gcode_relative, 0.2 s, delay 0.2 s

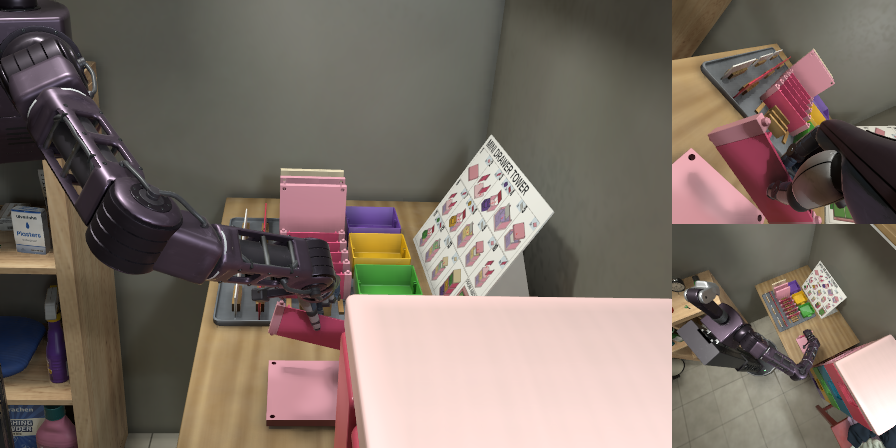R 428 -309 888, 20 4 -98, 37 92 12, 0, tips 12 33 105, 20 44 106, 6 45 106, -8 35 48, -18 35 44. Base. Camera 16 -1231 1525, 39 82 -42, 91 -41 5

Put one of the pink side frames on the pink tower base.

G91 G1 X-17.0 Y-39.4 Z-10.6 A-2.9 B-5.8 C0.3 S0.0
